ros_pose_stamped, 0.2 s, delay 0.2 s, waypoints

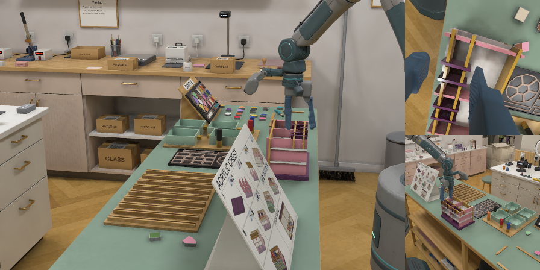R 452 -270 1030, 0 0 -100, 99 11 0, 60. Base. Camera 203 1395 1522, 30 -91 -30, -95 -31 -1
pose: {position: {x: 0.4518, y: -0.2700, z: 1.0300}, orientation: {x: -0.667, y: -0.745, z: -0.001, w: 0.001}}
gripper: {position: 0.0599}
base: {forward: 0.0000, left: 0.0000, turn_left: 0.000}

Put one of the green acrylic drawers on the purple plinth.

pose: {position: {x: 0.4518, y: -0.2706, z: 1.0609}, orientation: {x: -0.667, y: -0.745, z: -0.001, w: 0.001}}
base: {forward: -0.0001, left: 0.0002, turn_left: 0.000}
